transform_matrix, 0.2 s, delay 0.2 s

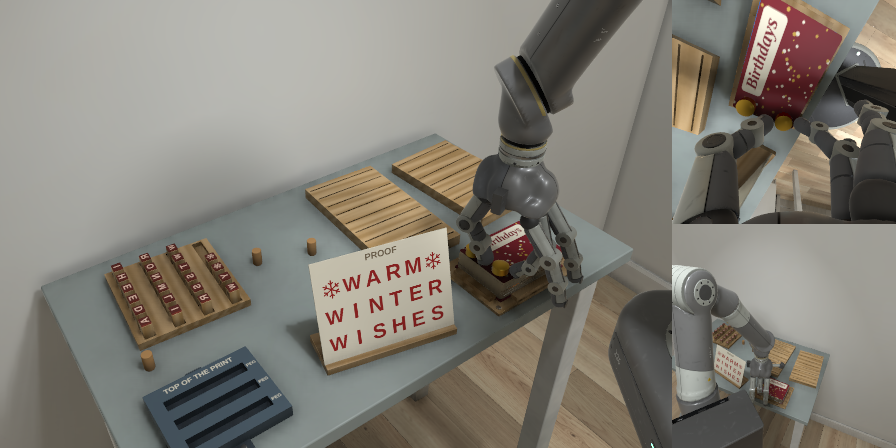R 244 -282 70, 0 1 -100, -84 54 0, 27, tips 0 -27 176, 30 99 174, 0 24 178, -30 98 174. Base. Camera 445 464 692, 5 -80 -60, -100 -4 -2
matrix: -0.539 -0.842 0.001 0.244 -0.842 0.539 0.005 -0.282 -0.005 0.001 -1.000 0.070; gripper: 0.027; thumb: 0.000 -0.027 0.176; index: 0.030 0.099 0.174; middle: 0.000 0.024 0.178; ring: -0.030 0.098 0.174
base: 0.000 0.000 0.000

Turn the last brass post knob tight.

matrix: -0.376 -0.927 0.000 0.244 -0.927 0.376 0.005 -0.282 -0.005 0.002 -1.000 0.072; gripper: 0.029; index: 0.030 0.124 0.158; middle: 0.000 0.025 0.178; ring: -0.030 0.122 0.159
